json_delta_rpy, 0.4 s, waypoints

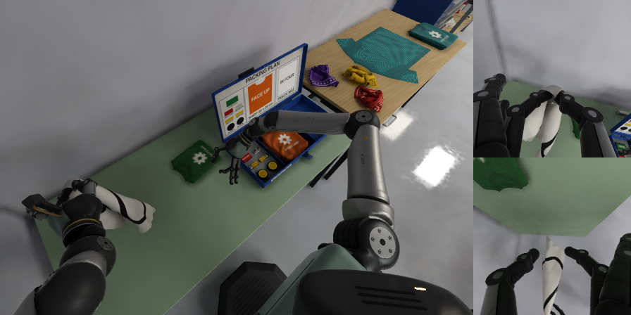R 590 -181 259, 13 78 -61, -99 6 -14, 39, tips 0 -30 145, 23 101 130, 0 28 147, -23 101 131. L 614 222 574, 93 1 -37, 8 -98 16, 0, tips 0 10 145, 23 -78 145, 0 -7 146, -23 -78 145. Base. Camera 216 70 1053, 38 -36 -85, -66 -75 3

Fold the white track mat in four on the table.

{"right": {"position": {"x": 0.1, "y": 0.0, "z": -0.1}, "thumb": {"thumb_x": 0.0, "thumb_y": 0.1, "thumb_z": 0.1}, "index": {"index_x": 0.0, "index_y": 1.8, "index_z": -1.8}, "middle": {"middle_x": 0.0, "middle_y": 0.4, "middle_z": 0.1}, "ring": {"ring_x": 0.0, "ring_y": 2.2, "ring_z": -1.5}}, "left": {"position": {"x": -0.1, "y": 0.0, "z": 0.1}, "thumb": {"thumb_x": 0.0, "thumb_y": -7.1, "thumb_z": -3.1}, "index": {"index_x": 0.0, "index_y": 0.1, "index_z": 0.1}, "middle": {"middle_x": 0.0, "middle_y": 9.3, "middle_z": -4.2}, "ring": {"ring_x": 0.0, "ring_y": -0.1, "ring_z": -0.1}}}
